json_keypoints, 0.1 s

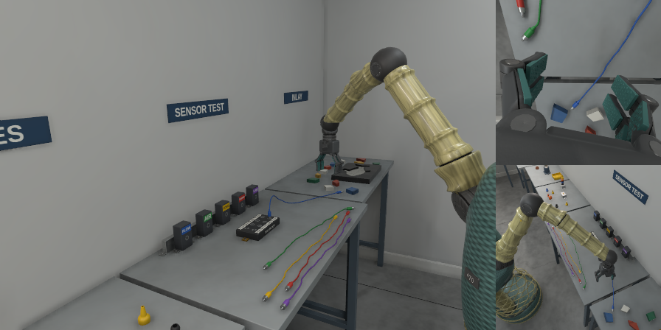R 431 -837 169, 0 0 -100, 75 -66 0, 89. Base. Camera 666 799 590, 9 -97 -23, -100 -9 -4
{"arm": {"points": [430.7, -836.9, 289.3, 390.2, -801.1, 169.1, 471.9, -873.4, 169.6]}, "base": [0.0, 0.0, 0.000]}

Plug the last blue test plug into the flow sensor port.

{"arm": {"points": [426.1, -882.2, 289.3, 387.7, -844.5, 168.7, 466.4, -922.0, 170.0]}}
